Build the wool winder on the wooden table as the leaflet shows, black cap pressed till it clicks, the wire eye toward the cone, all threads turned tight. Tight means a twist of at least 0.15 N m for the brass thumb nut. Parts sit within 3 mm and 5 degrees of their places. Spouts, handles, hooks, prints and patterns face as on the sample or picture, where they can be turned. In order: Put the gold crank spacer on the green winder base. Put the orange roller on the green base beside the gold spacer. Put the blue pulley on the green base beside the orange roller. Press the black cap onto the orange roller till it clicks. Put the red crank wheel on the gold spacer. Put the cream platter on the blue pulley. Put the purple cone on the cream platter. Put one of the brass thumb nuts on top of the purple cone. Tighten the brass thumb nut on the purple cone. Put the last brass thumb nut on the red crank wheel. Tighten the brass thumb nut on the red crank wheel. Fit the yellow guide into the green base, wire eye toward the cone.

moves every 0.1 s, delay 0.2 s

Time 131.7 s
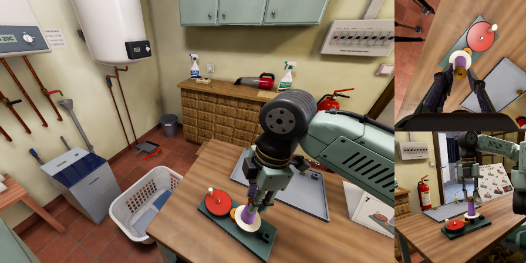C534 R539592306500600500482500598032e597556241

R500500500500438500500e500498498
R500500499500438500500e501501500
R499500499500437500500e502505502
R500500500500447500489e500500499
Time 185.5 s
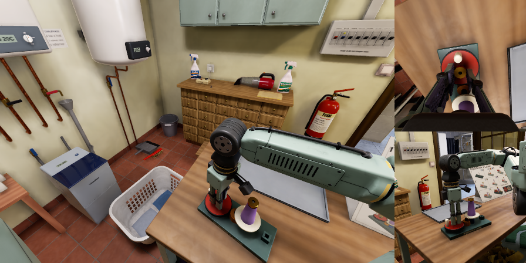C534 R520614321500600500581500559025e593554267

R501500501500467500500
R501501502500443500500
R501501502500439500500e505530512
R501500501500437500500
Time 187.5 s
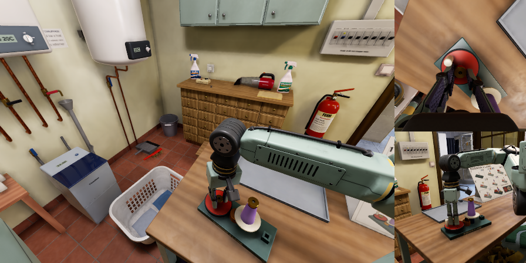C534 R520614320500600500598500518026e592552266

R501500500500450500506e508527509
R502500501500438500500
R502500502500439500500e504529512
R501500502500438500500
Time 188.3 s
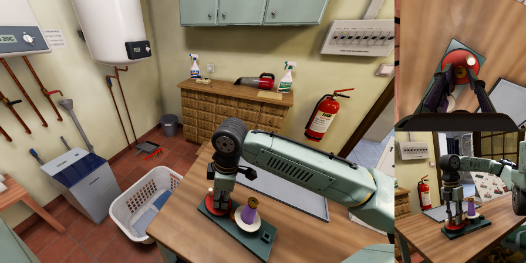C534 R521614321500600500504500600032e596569272

R500500499500533500500
R500500498500557500500e497471487
R499499498500561501500
R499499498500563500500e493466486
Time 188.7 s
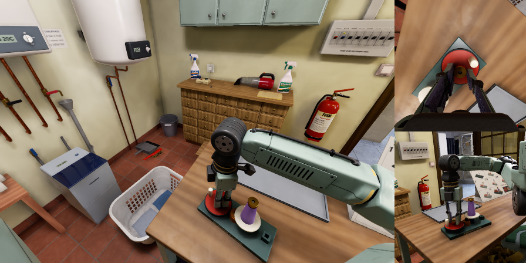C534 R521615321500600500515500599026e595562270

R499499498500562500500e496482492
R498499498500562500500e499495498
R498499499500554501508e501504501
R499499499500512500500
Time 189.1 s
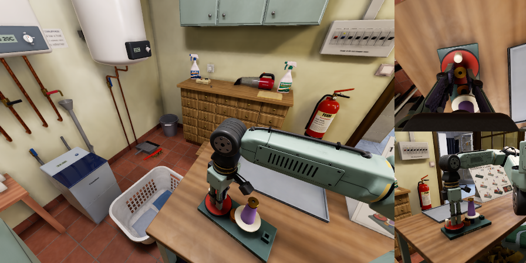C534 R521615321500600500581500559025e593553267

R501500500500467500500
R502501501500443500500
R502500502500439500500e505531512
R501500502500439500500e501522511
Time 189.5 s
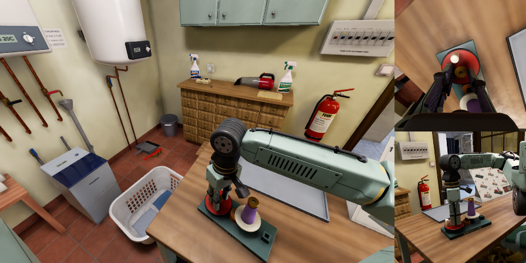C534 R521614320500600500580500560033e594559269

R500500502500438499500e501508505
R500501502500439499500e499504505
R500500502500447500486e499496500
R500500501500488500500e499485494
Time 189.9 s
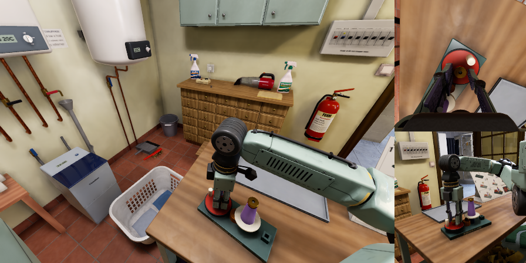C534 R521614321500600500503500600033e596569272

R501500499500532500500e498475488
R500499497500557500500
R499500498500562500500e494468487
R499501498500562500500
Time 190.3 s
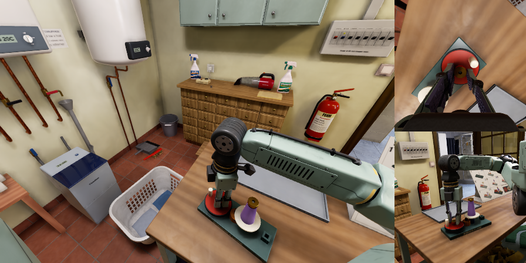C534 R521615321500600500504500600026e595564271

R499502498500561500493e497487494
R498502498500562500504e501503501
R498502499500553500510e501503502
R499501500500512500508
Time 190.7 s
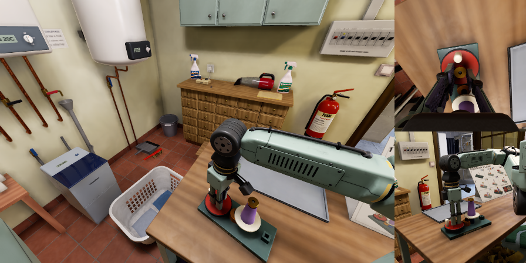C534 R521615321500600500581500559025e593553266

R501498500500467500500
R502498501500444500500e507529509
R502499502500440500500
R501500502500439500500e503529512
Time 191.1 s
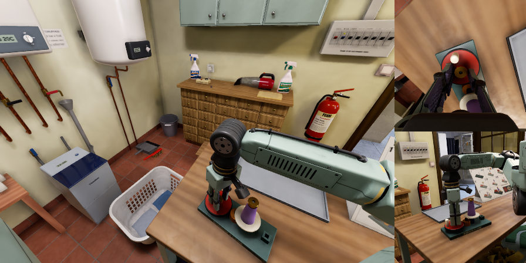C534 R521615320500600500580500561033e594558268

R500500502500439500500e500514508
R500500502500438499500e500506505
R500500502500447499486e499493500
R500500501500488500500e498480492
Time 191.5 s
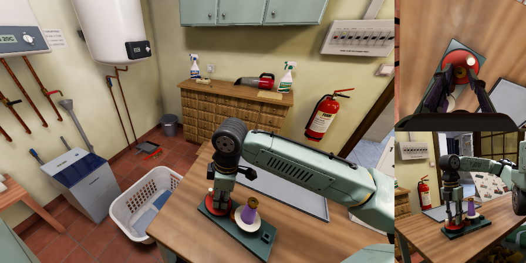C534 R521615321500600500504500600033e596569272

R500500499500533500500
R500501498500557500500e496470486
R500502498500562500500
R500502498500562500500e496482492
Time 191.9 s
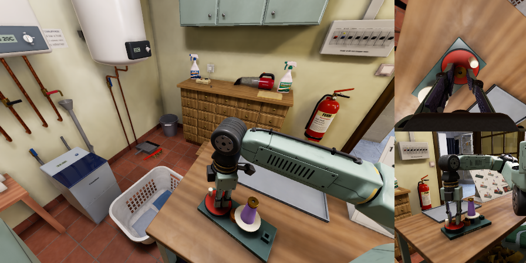C534 R521615321500600500504500600026e595563270

R499502498500562500500e497488495
R499502498500563500493e499497499
R498502498500558500504
R499502499500538500500
